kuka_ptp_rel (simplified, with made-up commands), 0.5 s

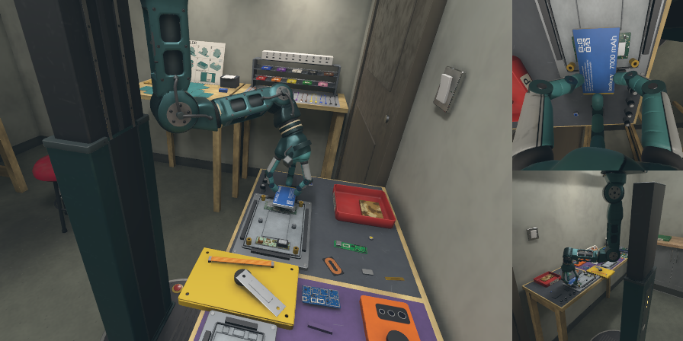R joints -39 -7 106 -38 -86 -109, 336 122 894, -1 0 -100, -83 55 1, 39, tips 0 -32 152, 31 18 152, -13 8 146. Torso joints 829. Base. Camera 360 -562 1305, -15 87 -48, 98 20 6

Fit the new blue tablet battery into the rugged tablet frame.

PTP_REL {A1 17.72, A2 -8.30, A3 5.66, A4 5.19, A5 13.11, A6 -14.19}
GRIP(24.2)
